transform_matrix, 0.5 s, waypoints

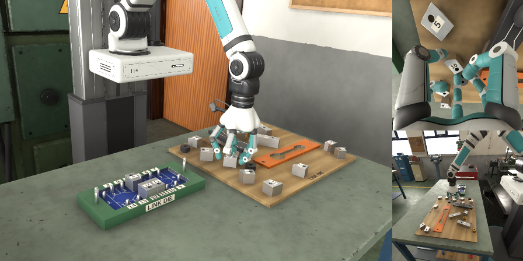R 585 7 39, 0 0 -100, 78 63 0, 41, tips 0 -45 147, 26 -8 108, 12 16 147, -12 16 147, -25 -9 108. Base. Camera 1150 -684 457, -68 64 -36, 67 74 6
matrix: -0.628 0.778 -0.005 0.585 0.778 0.628 -0.001 0.007 0.002 -0.004 -1.000 0.039; gripper: 0.041; thumb: 0.000 -0.045 0.147; index: 0.026 -0.008 0.108; middle: 0.012 0.016 0.147; ring: -0.012 0.016 0.147; little: -0.025 -0.009 0.108
base: 0.000 0.000 0.000

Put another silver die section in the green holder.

matrix: -0.629 0.777 -0.003 0.584 0.777 0.629 0.000 0.008 0.002 -0.002 -1.000 0.036; gripper: 0.026; thumb: 0.000 -0.037 0.147; index: 0.026 -0.008 0.109; middle: 0.009 0.011 0.147; ring: -0.007 0.010 0.147
